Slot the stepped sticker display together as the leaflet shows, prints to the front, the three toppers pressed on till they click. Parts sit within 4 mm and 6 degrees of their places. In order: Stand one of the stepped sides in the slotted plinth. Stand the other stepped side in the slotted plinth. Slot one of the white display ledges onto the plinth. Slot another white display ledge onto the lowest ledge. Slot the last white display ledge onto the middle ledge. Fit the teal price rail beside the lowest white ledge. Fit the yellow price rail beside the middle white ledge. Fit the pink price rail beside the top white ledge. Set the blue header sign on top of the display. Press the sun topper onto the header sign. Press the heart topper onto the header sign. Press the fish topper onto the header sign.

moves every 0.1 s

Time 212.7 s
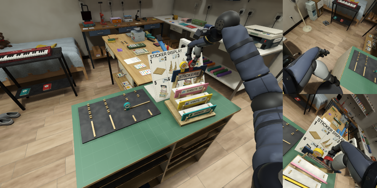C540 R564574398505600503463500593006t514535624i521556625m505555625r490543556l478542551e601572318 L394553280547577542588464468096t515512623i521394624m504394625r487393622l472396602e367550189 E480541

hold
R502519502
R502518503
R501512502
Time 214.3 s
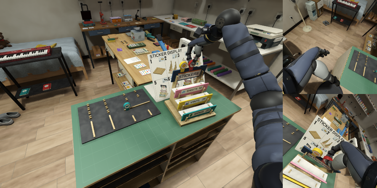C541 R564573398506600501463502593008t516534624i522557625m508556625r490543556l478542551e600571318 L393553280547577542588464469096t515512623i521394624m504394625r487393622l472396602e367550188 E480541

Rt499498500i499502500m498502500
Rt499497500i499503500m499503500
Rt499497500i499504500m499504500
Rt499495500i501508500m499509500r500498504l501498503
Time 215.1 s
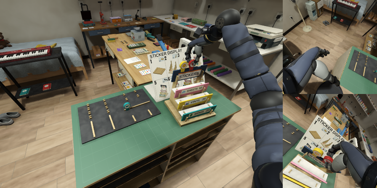C541 R564573398506600500463502593024t515527624i523565625m507566625r490541562l478540556e600571318 L393553280547578542588464469096t515512623i521394624m504394625r487393622l472396602e367550188 E480541

Rt500501500r500500502l500500502
hold
Rr500500502
Rr500500502l501500502
R499498500
R499489500
R498478500
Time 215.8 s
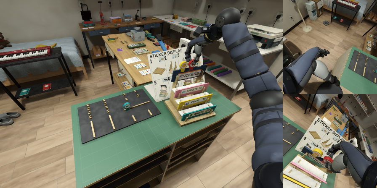C541 R564571398506600500463502593023t515528624i524566625m507566625r490541565l479539559e599570319 L393553280547578542588464469096t515512623i521394624m504394625r487393622l472396602e367550188 E480541

R496467499
R490464497500499502500t500499500
R476483494498499505500e490491508
R462507491497499507500e492507504
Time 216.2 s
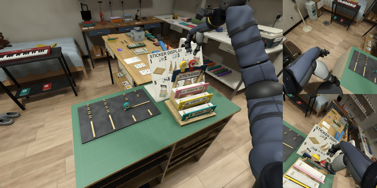C541 R559560396502600499462501593024t515527624i524566625m507566625r490541566l479539559e595564323 L393553280547577542588464469096t515512623i521394624m504394625r487393622l472396602e367550188 E480541

R456520489496499508500
R456522489496500509500
R455521489496500510500
R455521488497499510500
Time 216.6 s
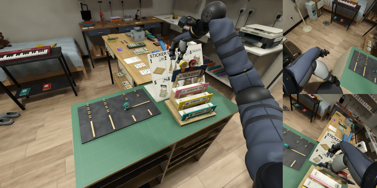C541 R539568392489599494462502592024t515527625i524566625m507566625r490541566l479539559e590572324 L393553280547578542588464469096t515512623i521394624m504394625r487393622l472396602e367550188 E480541

R456521488497499509500
R456521489496499509500
R456521489496499509500
R456521489496499509500
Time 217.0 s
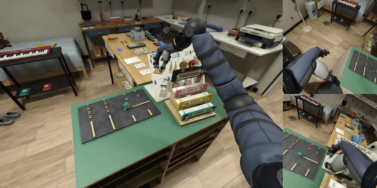C541 R519577387476596489460501592024t515527625i524566625m507566625r490541566l479539559e584581325 L393553280547578542588464469096t515512623i521394624m504394625r487393622l472396602e367550189 E480541

R456521489497499509500
R456522489497500509500
R456522488496500509500
R456523489496499509500
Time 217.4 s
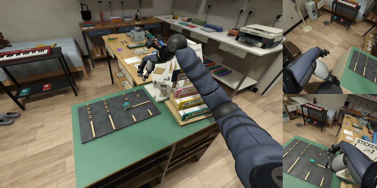C541 R499586382464592483459500591024t515527625i524566625m507566625r490541566l479539559e576590325 L393553280547578542588464469096t515512623i521394624m504394625r487393622l472396602e367550189 E480541

R459527490497499509500
R464532491497499508500
R472538492498500506500
R480543494499500504500
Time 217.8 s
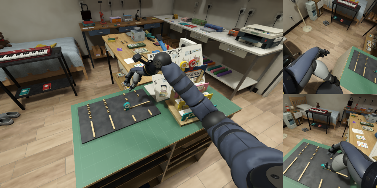C541 R483600378454586479458500591024t515527625i524566625m507566625r490541566l479540559e569600321 L393553280547578542588464469096t515512623i521394624m504394625r487393622l472396602e367550189 E480541

R489543497
R496540499500500501500
R499531500500500501500
R500521500
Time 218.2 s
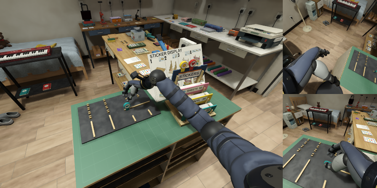C541 R480616377452585478458499591024t515527625i524566625m507566625r490541566l479539559e569607315 L393553280547578542588464469096t515512623i521394624m504394625r487393622l472396602e367550188 E480541

R500512500
R500507500
hold
hold
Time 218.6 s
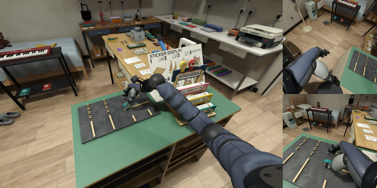C541 R480620377452585479458499591024t515527625i524566625m507566625r490541566l479539559e569608314 L393553280547578542588464469096t515512623i521394624m504394625r487393622l472396602e367550189 E480541

hold
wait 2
R499509500
R499517501499500501500
R499521500
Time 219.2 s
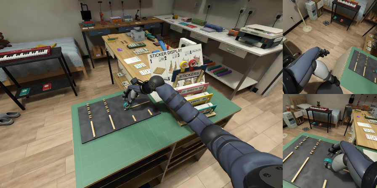C541 R480624377451585478458500591024t515527625i524566625m507566625r490541566l479540559e569610313 L393553280547577542588464469096t515512623i521394624m504394625r487393622l472396602e367550189 E480541

R500517501
R500511500
hold
hold
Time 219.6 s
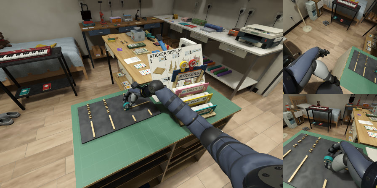C541 R479629377451584478458500591024t515527625i524566625m507566625r490541566l479540559e569611312 L393553280547578542588464469096t515512623i521394624m504394625r487393622l472396602e367550189 E480541

Rt500505500i500497500m500496500
Rt500506500i500496500m500495500
Ri500496500m500495500
Rt500505500i500496500m500495500
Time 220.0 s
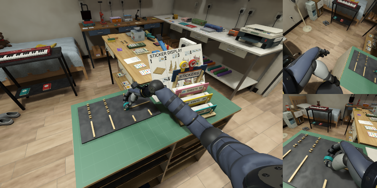C541 R479629377451584478458499591014t515533625i524562625m507561625r490541566l479539559e569611312 L393553280547578542588464469096t515512623i521394624m504394625r487393622l472396602e367550189 E480541

Rt500505500i500496500m500495500
Rt500505500i500496500m500495500
Rt500500499i500495500m500500499
Rt500507498i499498499m499496498
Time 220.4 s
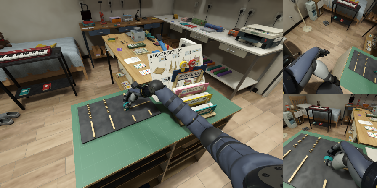C541 R479629377451584478458499591010t515533625i524558626m507559626r490541566l479540559e569611312 L393553280547578542588464469096t515512623i521394624m504394625r487393622l472396602e367550189 E480541

Rt502518493i498494497m499492495r500500498l500500498
Rt503528488i498490495m499487494r500500497
Rt503529487i498487495m499486493l501500497
Rt503527488r500500497
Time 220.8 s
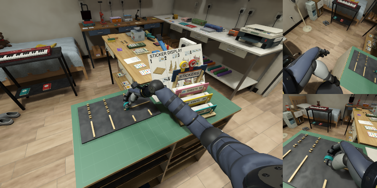C541 R479629377451584478458499591007t515537624i524559625m506558625r490541563l479540557e569611312 L393553280547578542588464469096t515512623i521394624m504394625r487393622l472396602e367550188 E480541

Rr500500497l501500498
Rl500500498
Rr500500497l500500498
R501498500
R501488500r500501497l500501498
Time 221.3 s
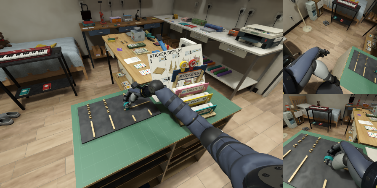C541 R479628377451584478458499591007t515537624i524559625m505558625r490541559l479540554e569611312 L393553280547578542588464469096t515512623i521394624m504394625r487393622l472396602e367550188 E480541

R501475500
R504462498500500499500
R510455496r499501498l500501498
R519454493500501500500
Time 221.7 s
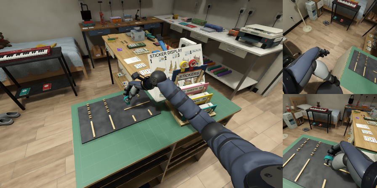C541 R482614376452585478458500591007t515537624i524559625m505558625r490542557l479541552e570606316 L393553280547577542588464469096t515512623i521394624m504394625r487393622l472396602e367550188 E480541

R528458490e523483505
R535462488499501500500
R538464488
R538466488500501500500
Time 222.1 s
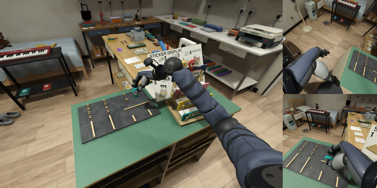C541 R495597372451585479460500592007t515537624i524559625m505558625r490542556l478541551e581600316 L393553280547577542588464468096t515512623i521394624m504394625r487393622l472396602e367550188 E480541

R539467489500501500500
R541469491499501500500
R544472495499501500500
R546475500500501500500
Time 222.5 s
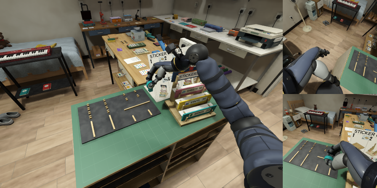C541 R513583368451585480462500593007t515537624i524559625m505558625r490542556l478541551e594593313 L393553280547577542588464468096t515512623i521394624m504394625r487393622l472396602e367550188 E480541

R547478504500501500500
R548481508500501500500
R548484511500502500500
R549487514
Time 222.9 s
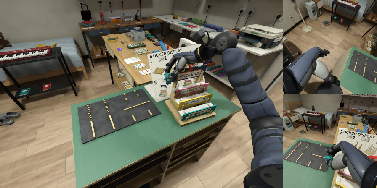C541 R534575371450585482464499593007t515537624i524559625m505558625r490542556l478541551e604587308 L393553280547577542588464468096t515512623i521394624m504394625r487393622l472396602e367550188 E480541

R549490515500501499500
R549490516500501500500t502526489i497486495r500501500
R549490517500502500500
R549490517
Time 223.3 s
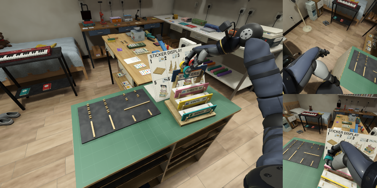C541 R555570378449584482466499594007t515536624i523559625m505558625r490543556l478541551e609581306 L393553280547577542588464469096t515512623i521394624m504394625r487393622l472396602e367550188 E480541

R548490517500502499500
R547490520
R543492524500501500500
R530497531500501500500
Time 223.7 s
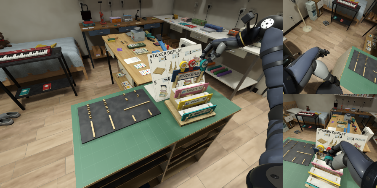C541 R576566386449584483468500595007t515536624i522558625m505558625r490543556l478541551e609574309 L393553280547577542588464469096t515512623i521394624m504394625r487393622l472396602e367550188 E480541

R516501536
R503503531500501499500
R497503523
R496502514
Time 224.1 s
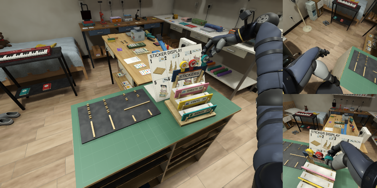C541 R580567399449584483469500595007t515536624i522558625m505558625r490543556l478541551e601568318 L393553280547578542588464469096t515512623i521394624m504394625r487393622l472396602e367550188 E480541

R497501508
hold
hold
hold
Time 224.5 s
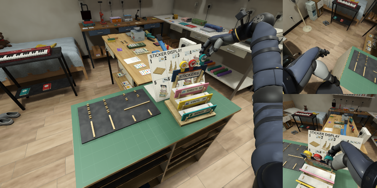C541 R579567401449585484469500595007t515536624i522558625m505558625r490543556l478541551e600567319 L393553280547578542588464469096t515512623i521394624m504394625r487393622l472396602e367550188 E480541

R500500500
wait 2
R499502501501499502500
R499504501502499504500
R499506501502499505500
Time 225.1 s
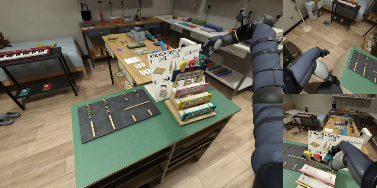C541 R579568401447583484468498595007t515536624i522558625m505558625r490543556l478541551e600568319 L393553280547578542588464469096t515512623i521394624m504394625r487393622l472396602e367550188 E480541

R499505501502499505500
R499504501
R499503500
R500503500
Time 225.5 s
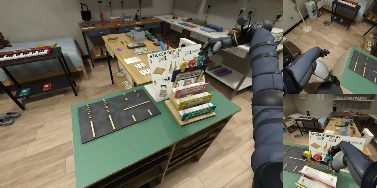C541 R578570402444581485468495595007t515536624i522558625m505558625r490543556l478541551e600570318 L393553280547578542588464469096t515512623i521394624m504394625r487393622l472396602e367550188 E480541

R500503500
R500503500t501526489i499486494m500487494
R500503500
hold
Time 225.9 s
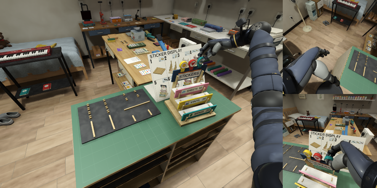C541 R578572402444581485468495595007t514536624i524558625m506558625r490543556l478541551e600571318 L393553280547578542588464469096t515512623i521394624m504394625r487393622l472396602e367550188 E480541

hold
hold
R500504500t504536482i496482492m499482491
R500507500t504538480i496481491m499481490
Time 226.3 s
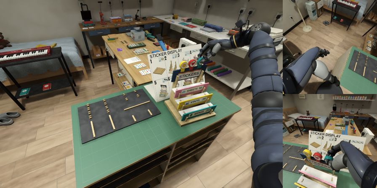C541 R578573402444581485468495595006t514536624i522558625m505558625r490543556l478541551e600571318 L393553280547577542588464469096t515512623i521394624m504394625r487393622l472396602e367550188 E480541

R500509500
R500511500
R500515500
R501518501
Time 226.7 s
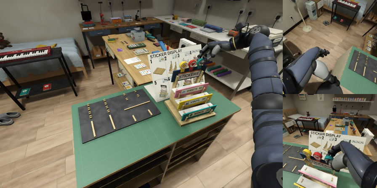C540 R578574402443581487468493594006t514537624i522558625m505558625r490543556l478541551e601573318 L394553280547577542588464468096t515512623i521394624m504394625r487393622l472396602e367550189 E480541

R501519502t506538478i498481491m500480489
R501519502
hold
R500516503
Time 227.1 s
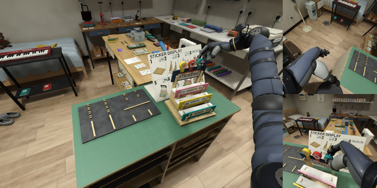C540 R579574402443581487468492594006t518538623i526559625m508558625r490543556l478541551e601573318 L394553280547577542588464468096t515512623i521394624m504394625r487393622l472396602e367550189 E480541

R500511503
R499505502
R499499502
R500495501
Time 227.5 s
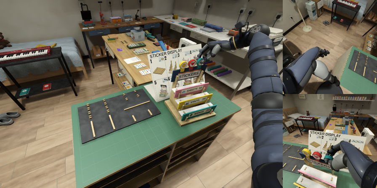C541 R578573402444581486468495595006t517538623i525559625m508558625r490543556l478541551e600572317 L393553280547578542588464469096t515512623i521394624m504394625r487393622l472396602e367550188 E480541

R500495500
hold
hold
hold
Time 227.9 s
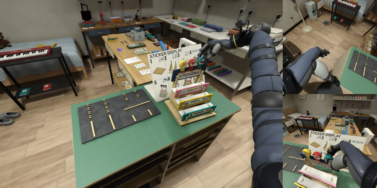C541 R578572402444582486468495595006t517538623i525559625m508558625r490543556l478541551e600571318 L393553280547577542588464469096t515512623i521394624m504394625r487393622l472396602e367550189 E480541

hold
hold
hold
R500501499
R500504500t503529486i496485494m497485492
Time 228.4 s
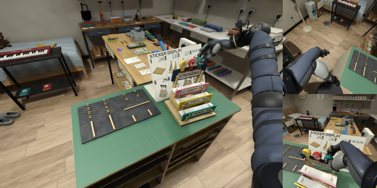C541 R578573402444581485468495595006t517538623i525559625m508558625r490543556l478541551e600572318 L393553280547578542588464469096t515512623i521394624m504394625r487393622l472396602e367550188 E480541

R500503500t501511497i498495499m499494498
Rt500499500i500501500m501500500
Rt500498500i501502500m502502500
Rt500498499i501503499m501503499
